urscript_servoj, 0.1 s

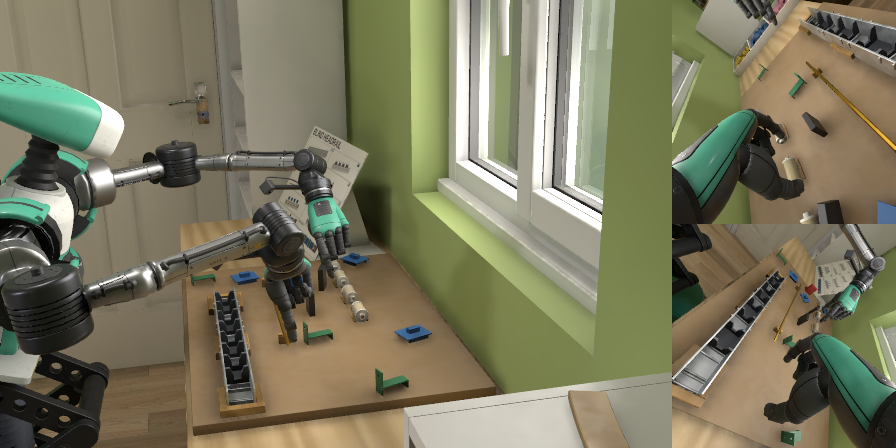R joints 126 75 -100 101 126 -73 -70, 521 -280 141, 17 0 -99, 1 100 0, 44, tips 15 6 125, 15 87 125, 6 44 74, -10 40 66, -21 39 60. L joints 110 34 -89 71 119 -66 -61, 646 79 101, 13 -1 -99, 0 100 -1, 44, tips 15 -6 124, 15 -87 125, 6 -43 74, -10 -40 66, -22 -39 60. Torso joints 117. Base. Camera 393 -1501 686, 16 94 -30, 98 -18 -4
servoj([2.1986, 1.3131, -1.7430, 1.7542, 2.2052, -1.2822, -1.2236]) # right
rq_move(138) # right
set_thumb([0.015, 0.006, 0.125]) # right
set_index([0.015, 0.087, 0.125]) # right
set_middle([0.006, 0.044, 0.074]) # right
set_ring([-0.010, 0.040, 0.066]) # right
set_little([-0.021, 0.039, 0.060]) # right
servoj([1.9254, 0.5868, -1.5550, 1.2305, 2.0741, -1.1508, -1.0565]) # left
rq_move(138) # left
set_thumb([0.015, -0.006, 0.124]) # left
set_index([0.015, -0.087, 0.125]) # left
set_middle([0.006, -0.043, 0.074]) # left
set_ring([-0.010, -0.040, 0.066]) # left
set_little([-0.022, -0.039, 0.060]) # left
set_torso([0.117])
set_base([0.000, 0.000, 0.0000])

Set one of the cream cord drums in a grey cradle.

servoj([2.1945, 1.3125, -1.7454, 1.7539, 2.2055, -1.2790, -1.2258]) # right
set_thumb([0.015, 0.007, 0.124]) # right
set_middle([0.006, 0.044, 0.075]) # right
set_ring([-0.010, 0.040, 0.067]) # right
set_little([-0.021, 0.039, 0.059]) # right
servoj([1.8819, 0.4558, -1.5354, 0.9789, 2.0744, -1.1775, -1.1816]) # left
rq_move(137) # left
set_ring([-0.010, -0.040, 0.065]) # left
set_torso([0.118])
